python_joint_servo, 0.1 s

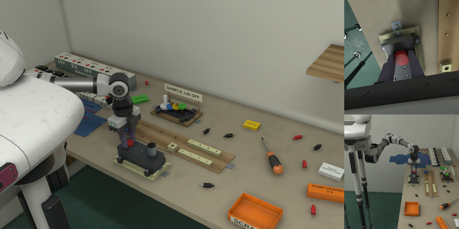R joints -69 104 88 126 77 83 41, 625 30 78, 0 -1 -100, 99 -14 0, 28. Torso joints 568. Camera -229 -677 892, 72 44 -55, 49 -87 -6
arm.servo_j([-1.199, 1.808, 1.537, 2.197, 1.352, 1.450, 0.718])
arm.gripper.move(0.028)
torso.move(0.568)

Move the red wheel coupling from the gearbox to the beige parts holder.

arm.servo_j([-1.200, 1.810, 1.532, 2.196, 1.347, 1.453, 0.719])
arm.gripper.move(0.000)
